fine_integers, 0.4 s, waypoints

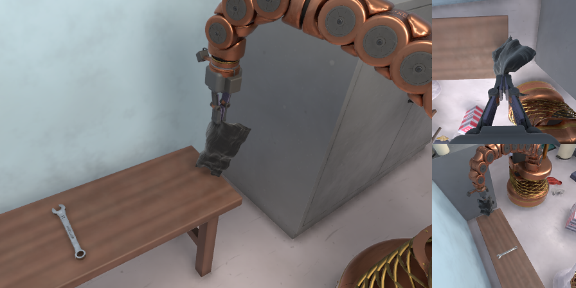R 395 -576 520, 0 0 -100, -99 -15 0, 3. Camera 779 65 1023, -40 -67 -62, -89 45 9
39523,-57556,51975,23811,-20475,-35,256

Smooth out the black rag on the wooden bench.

39527,-57541,51979,23817,-20467,-33,419
